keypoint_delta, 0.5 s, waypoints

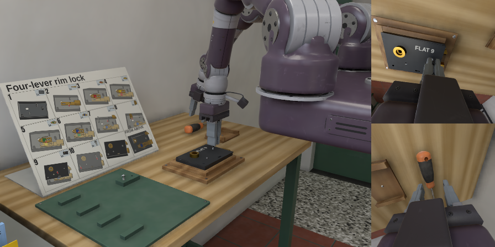R 55 375 1356, -17 97 20, -79 -25 55, 50. L 92 369 1047, 0 100 0, 61 0 79, 8. Base. Camera 424, 0 29 96, 100 -1 0

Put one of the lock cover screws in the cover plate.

R501500500 L498503497494500494504500507 B501499500
